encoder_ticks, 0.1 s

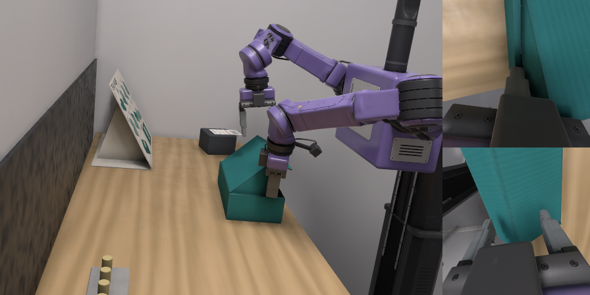R joints 116 22 74 100 -26 -102 17, 412 -20 201, -17 0 -98, 98 -6 -17, 72. L joints 119 60 51 126 -56 -71 61, 398 176 88, -4 -24 -97, -24 -94 25, 0. Torso joints 777. Base. Camera 718 1364 507, -14 -96 -25, -99 12 11
3367,2300,2894,3187,1751,892,2240,72,3401,2734,2630,3479,1411,1237,2746,0,777,0,0,2048

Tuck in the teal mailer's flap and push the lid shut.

3336,2246,2899,3133,1751,903,2221,72,3402,2732,2631,3479,1413,1236,2748,0,775,0,0,2048
